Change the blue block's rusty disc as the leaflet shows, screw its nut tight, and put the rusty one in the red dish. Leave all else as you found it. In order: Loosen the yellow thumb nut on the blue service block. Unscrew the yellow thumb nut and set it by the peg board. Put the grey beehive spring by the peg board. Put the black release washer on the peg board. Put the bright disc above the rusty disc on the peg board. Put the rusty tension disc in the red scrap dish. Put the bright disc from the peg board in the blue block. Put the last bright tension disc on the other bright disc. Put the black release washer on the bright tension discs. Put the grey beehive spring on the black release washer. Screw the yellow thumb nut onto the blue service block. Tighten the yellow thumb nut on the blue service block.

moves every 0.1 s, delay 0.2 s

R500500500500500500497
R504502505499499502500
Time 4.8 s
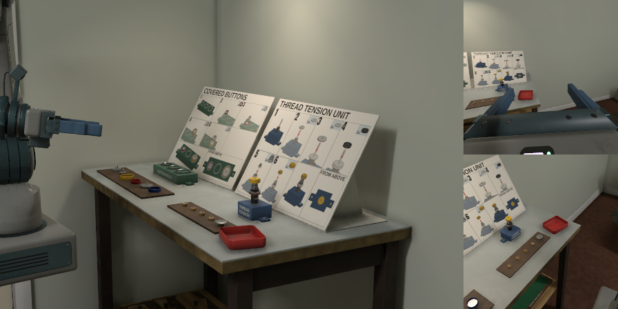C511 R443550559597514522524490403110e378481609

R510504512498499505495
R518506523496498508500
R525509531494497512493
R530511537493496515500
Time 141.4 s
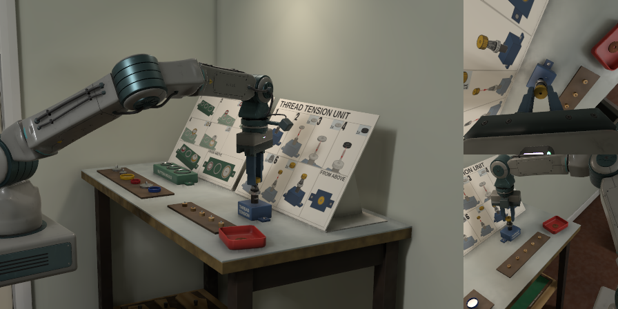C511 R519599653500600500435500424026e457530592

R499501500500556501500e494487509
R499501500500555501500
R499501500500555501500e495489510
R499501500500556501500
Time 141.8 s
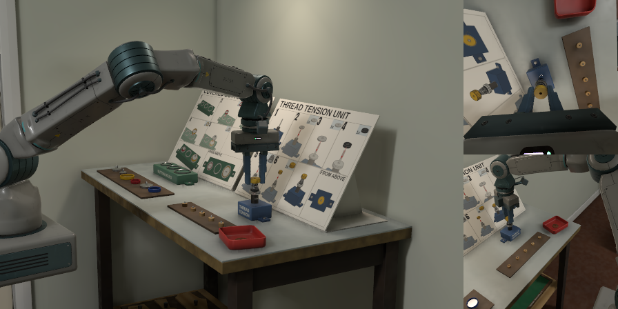C511 R519599653501600500401501485026e455525594

R499501500500556501500
R499501500500555502500e495490512
R499501500500555502500
R499501500500555501500
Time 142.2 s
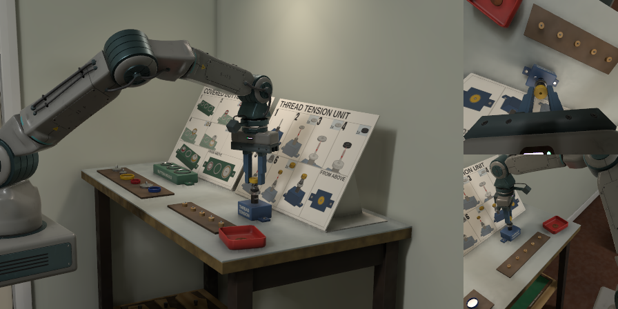C511 R520599653501600500422501562026e452520599

R499502500500556501500e495491512
R499502500501556501500
R499502500501555501500
R499502500500555501500e495494513
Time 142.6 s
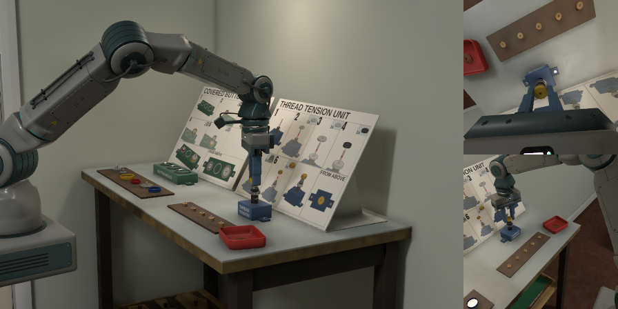C511 R520599653501600499492501600026e450515605

R499502500500555501500
R499502500500556501500
R499502500500556501500
R499502500500555501500e497496512
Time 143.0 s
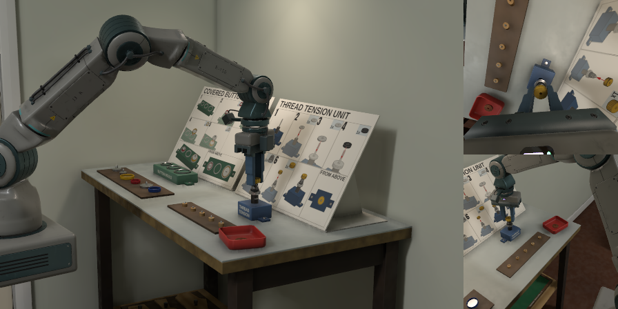C511 R520599653501600499567500574026e448512611

R499502500500555501500
R499503500500555501500
R499503500500555501500
R499503500500555501500e497497512
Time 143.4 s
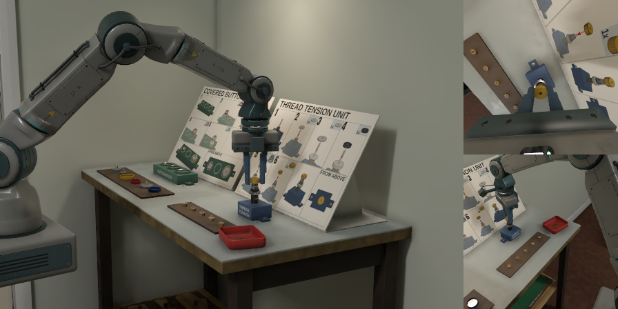C511 R520599653501600500600499501026e445509617

R499503500500553501500
R499503500500536501500
hold
hold
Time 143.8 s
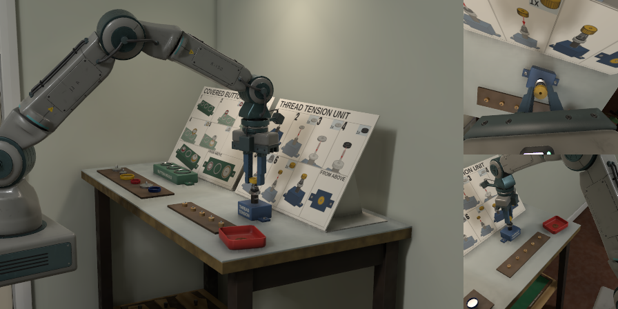C511 R519599653500600500573500432026e444508623

hold
R500503500500509500500
R500503500500518501500
R500503500500521501500e497500514
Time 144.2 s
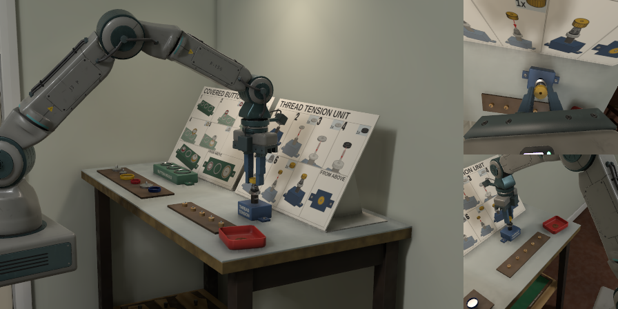C511 R519599653500600500565500424026e443507624

R500503500500520500500e495499519
R500503500499513500500
hold
hold
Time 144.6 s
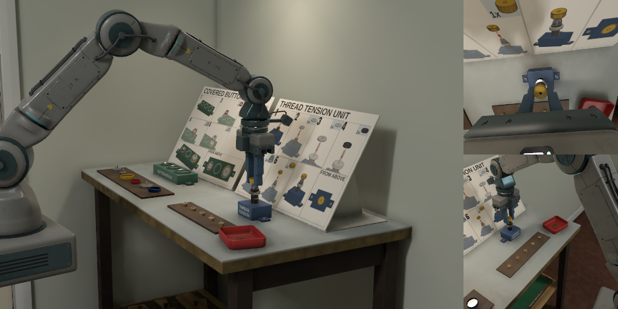C511 R519599653500600500544500410026e441507630

R500500500500500500500
hold
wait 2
R500500500500500500517
hold
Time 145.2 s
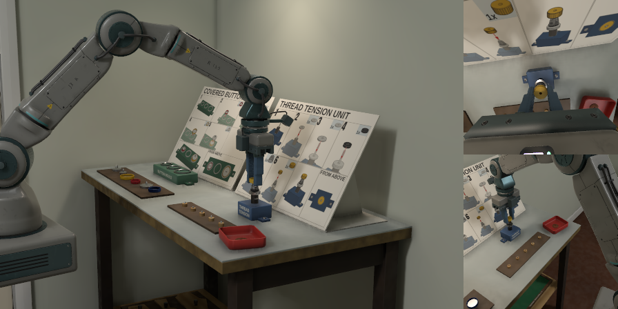C511 R519599653500600500543500410026e441507630

hold
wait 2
R500494500
R500486500500500500503e494496507
R496476499500500499500e486490511
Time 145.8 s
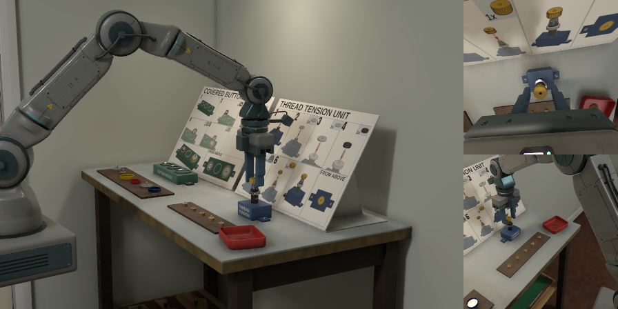C511 R519599653500600500543500410043e441507630

R492470499501500497514e478483507
R484467496502500492500
R477468493503501487510
R473469493504500485500
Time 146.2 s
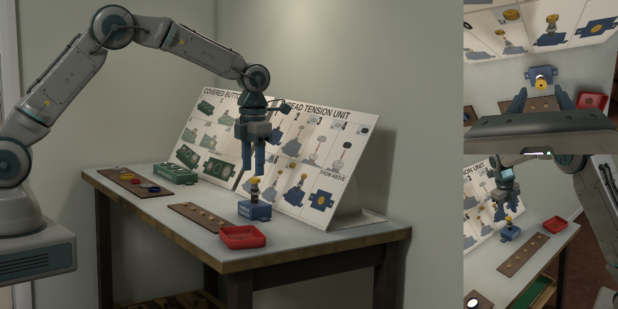C511 R518590653502600501543500410057e436502632

R473472493504500485504
R479479494503500488500
R486485496502500492500
R494493498
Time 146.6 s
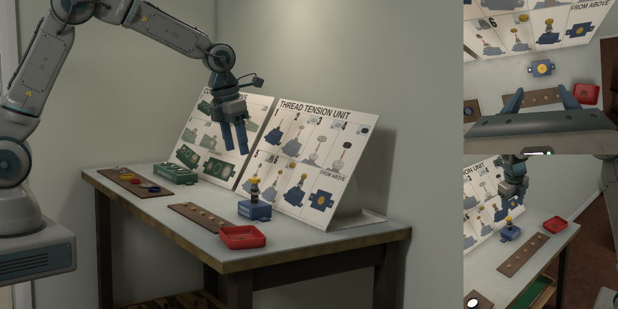C511 R506575650525597507542495410071e410487626

R498498499
hold
R500500500500500500500
hold
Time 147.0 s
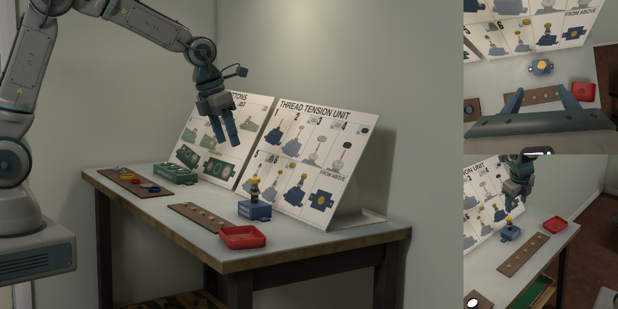C511 R503573649530595508542494409071e406486625

hold
hold
hold
hold
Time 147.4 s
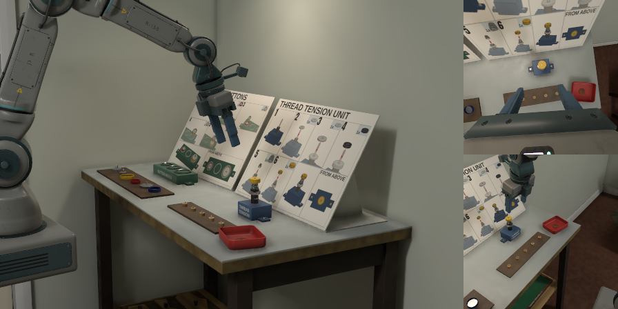C511 R503573649530595508542494409071e406486625

hold
hold
hold
hold
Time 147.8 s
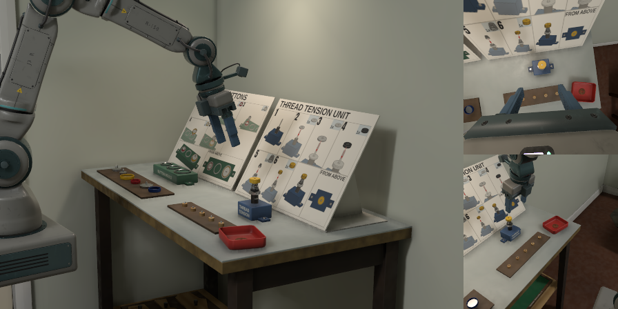C511 R503573649530595508542494409071e406486625

done
